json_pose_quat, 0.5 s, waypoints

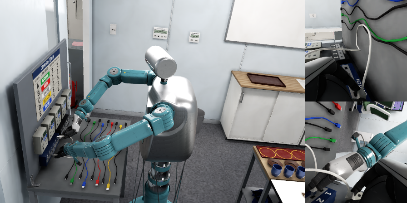R 590 74 177, 75 32 -57, -39 92 0, 3, tips 16 33 125, 16 59 126, 7 45 63. L 617 112 67, 74 0 -67, 0 100 0, 3, tips 15 -34 124, 16 -60 126, 6 -45 63. Base. Camera 155 1372 1138, -4 -89 -46, -99 -1 10
{"right": {"position": [0.590, 0.074, 0.177], "rotation": [0.452, -0.178, 0.869, 0.091], "gripper": 0.003, "thumb": [0.016, 0.033, 0.125], "index": [0.016, 0.059, 0.126], "middle": [0.007, 0.045, 0.063]}, "left": {"position": [0.617, 0.112, 0.067], "rotation": [0.408, -0.002, 0.913, -0.002], "gripper": 0.003, "thumb": [0.015, -0.034, 0.124], "index": [0.016, -0.060, 0.126], "middle": [0.006, -0.045, 0.063]}, "base": [0.000, 0.000, 0.000]}

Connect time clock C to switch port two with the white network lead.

{"right": {"position": [0.590, 0.074, 0.178], "gripper": 0.000, "thumb": [0.017, 0.042, 0.122], "index": [0.018, 0.050, 0.123], "middle": [0.007, 0.045, 0.062]}, "left": {"position": [0.625, 0.114, 0.066], "rotation": [0.403, 0.000, 0.915, -0.025], "gripper": 0.000, "thumb": [0.016, -0.041, 0.122], "index": [0.017, -0.051, 0.123]}}
